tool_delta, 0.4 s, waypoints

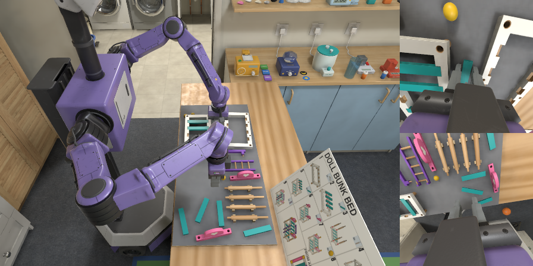R 43 735 482, 0 100 0, 1 0 -100, 27. L 77 904 898, 0 100 0, 100 0 -8, 26. Base. Camera 926, -1 72 69, 100 1 0

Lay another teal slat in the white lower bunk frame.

R500500500500500500500 L500500497500500500474 B500500500
